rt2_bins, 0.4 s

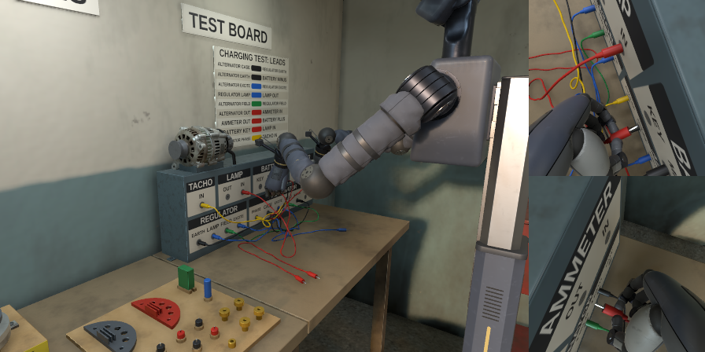R 617 -172 155, 41 52 -75, -1 -82 -57, 0, tips 16 36 106, 19 56 108, 6 46 62, -10 43 55, -22 42 51. L 618 64 160, 40 -64 -65, 1 -71 70, 0, tips 18 -36 105, 19 -57 107, 7 -45 62, -10 -43 56, -22 -42 51. Base. Camera -129 1115 496, 59 -78 -21, -80 -60 0

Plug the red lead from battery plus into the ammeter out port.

0 131 127 129 128 129 127 254 127 121 133 126 134 134 128 128 128 128 128 129 127 128 128 131 128 126 127 127 129 254 128 128 128 128 128 128 128 128 128 128 128 128 128 128 128 128 128 128
